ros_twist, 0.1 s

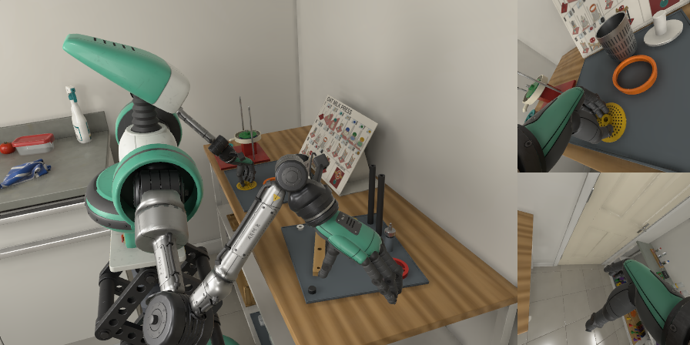R 334 -561 326, -1 0 -100, 77 -64 -1, 96, tips 15 -12 123, 21 106 124, 4 106 125, -13 107 122, -28 104 102. L 369 431 24, 1 1 -100, -87 -50 -1, 23, tips 15 -28 125, 21 -66 125, 4 -65 125, -12 -65 122, -28 -68 109. Base. Camera 58 -1062 816, 21 87 -44, 96 -28 -8

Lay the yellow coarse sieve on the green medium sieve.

right_twist: {linear: {x: 0.000, y: 0.000, z: 0.000}, angular: {x: 0.00, y: 0.00, z: 0.00}}
right_gripper: {position: 0.096}
right_thumb: {thumb_x: 0.000, thumb_y: 0.000, thumb_z: 0.000}
right_index: {index_x: 0.000, index_y: 0.000, index_z: 0.000}
right_middle: {middle_x: 0.000, middle_y: 0.000, middle_z: 0.000}
right_ring: {ring_x: 0.000, ring_y: 0.000, ring_z: 0.000}
right_little: {little_x: 0.000, little_y: 0.000, little_z: 0.000}
left_twist: {linear: {x: 0.000, y: 0.000, z: 0.000}, angular: {x: 0.00, y: 0.00, z: 0.00}}
left_gripper: {position: 0.014}
left_thumb: {thumb_x: 0.000, thumb_y: -0.012, thumb_z: 0.001}
left_index: {index_x: 0.000, index_y: 0.013, index_z: 0.000}
left_middle: {middle_x: 0.000, middle_y: 0.019, middle_z: 0.000}
left_ring: {ring_x: 0.000, ring_y: 0.017, ring_z: 0.000}
left_little: {little_x: 0.000, little_y: 0.014, little_z: 0.000}
cmd_vel: {linear: {x: 0.000, y: 0.000}, angular: {z: 0.00}}
